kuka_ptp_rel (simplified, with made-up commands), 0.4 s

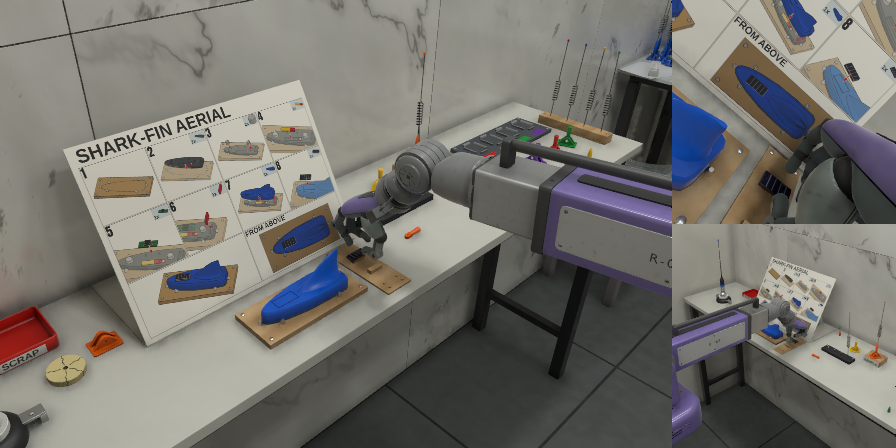R joints -1 86 75 -3 -49 5, 716 24 20, 0 0 -100, 100 -4 0, 9, tips 17 28 104, 18 67 105, 6 36 86, -8 31 78, -18 32 70. Torso joints 558. Base. Camera 161 682 629, 57 -62 -54, -73 -68 0

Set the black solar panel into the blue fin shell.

PTP_REL {A1 -0.10, A2 -0.49, A3 0.3, A4 -0.53, A5 0.41, A6 0.81}
GRIP(9.1)
SET_index({index_x -0.9, index_y 1.2, index_z 1.2})
SET_middle({middle_x 0.3, middle_y -0.2, middle_z 1.0})
